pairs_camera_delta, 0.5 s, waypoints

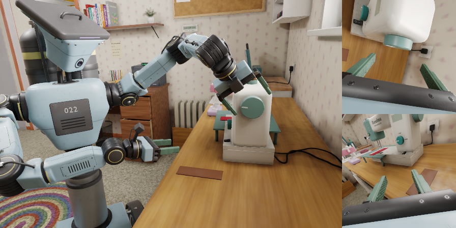R 3 115 830, 91 -2 42, 41 26 -88, 60. L 250 -41 723, 66 64 40, 75 -53 -40, 110. Camera 1210, -5 -95 -30

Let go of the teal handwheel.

R: position x=+0 y=+1 z=+0 | L: position x=-12 y=-26 z=-28 rotation rx=+0.0 ry=+0.0 rz=+0.0 grip=+1
